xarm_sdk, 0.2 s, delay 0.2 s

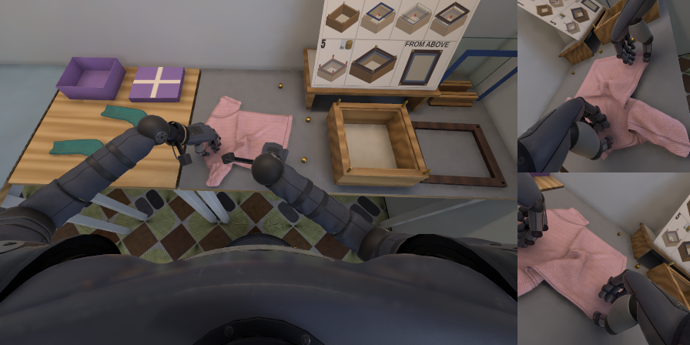R 410 -29 796, 0 0 -100, 97 -23 0, 25, tips 15 27 124, 21 67 125, 4 67 125, -13 67 121, -28 69 109. L 462 163 796, 0 0 -100, -62 79 0, 13, tips 15 -33 124, 21 -61 125, 4 -61 125, -12 -59 122, -28 -60 109. Base. Head 0 66. Camera 109 0 1408, 41 0 -91, 0 -100 0
right.set_servo_cartesian([409.7, -28.9, 796.0, 179.9, -0.2, 76.6])
right.set_gripper_position(220)
right.move_thumb(15.4, 26.8, 124.4)
right.move_index(21.0, 66.7, 124.9)
right.move_middle(3.9, 66.6, 124.8)
right.move_ring(-12.6, 66.8, 121.2)
right.move_little(-27.8, 68.7, 109.2)
left.set_servo_cartesian([461.6, 162.9, 796.3, -179.8, 0.0, -141.8])
left.set_gripper_position(113)
left.move_thumb(15.4, -33.3, 123.5)
left.move_index(21.2, -60.7, 124.7)
left.move_middle(4.0, -61.5, 124.6)
left.move_ring(-12.3, -58.7, 121.6)
left.move_little(-28.1, -60.5, 109.1)
base.move(0.0, 0.0, 0.0)
head.move(-0.1, 65.9)

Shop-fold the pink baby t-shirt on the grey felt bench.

right.set_servo_cartesian([409.6, -29.0, 795.4, 179.9, -0.2, 76.6])
right.set_gripper_position(207)
right.move_thumb(14.4, 27.8, 124.4)
right.move_index(21.0, 66.3, 125.4)
right.move_middle(3.9, 66.7, 125.1)
right.move_ring(-12.6, 67.0, 122.0)
right.move_little(-27.4, 69.0, 109.3)
left.set_servo_cartesian([461.8, 163.1, 796.2, -179.9, 0.0, -141.8])
left.set_gripper_position(53)
left.move_thumb(15.4, -38.0, 122.4)
left.move_index(21.3, -58.2, 124.5)
left.move_middle(4.0, -59.3, 124.3)
left.move_ring(-12.3, -55.8, 121.4)
left.move_little(-27.9, -58.5, 109.0)
base.move(-0.1, 0.0, 0.0)
head.move(0.0, 65.9)
